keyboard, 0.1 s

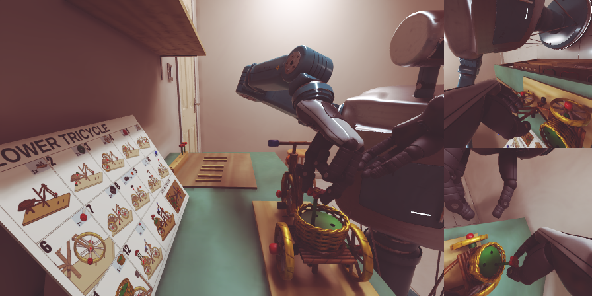R 146 145 295, -30 95 -12, 32 -2 -95, 11, tips 14 29 124, 15 66 125, 7 45 62. L 258 131 337, -75 66 -1, -22 -27 -94, 30, tips 15 -25 124, 21 -69 125, 4 -69 125. Base. Camera 1121, 0 25 97, 100 1 0

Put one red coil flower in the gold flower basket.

R> x11 thumb 0 -2 0 index 0 2 0
